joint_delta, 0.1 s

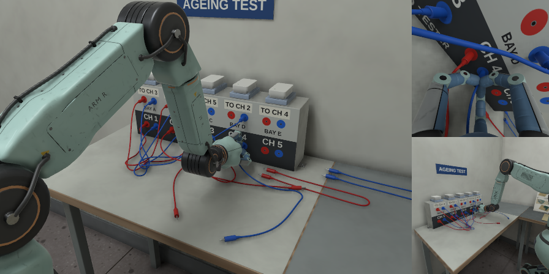R joints 0 47 110 -8 -59 62, 650 35 53, 94 13 -30, 27 -84 47, 1, tips 0 -9 132, 5 3 129, -9 6 132. Torso joints 218. Base. Camera -153 -468 546, 71 56 -43, 61 -79 -3

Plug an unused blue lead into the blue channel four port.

R499503492501497500506t500517488i484491486m522487480 B500500500
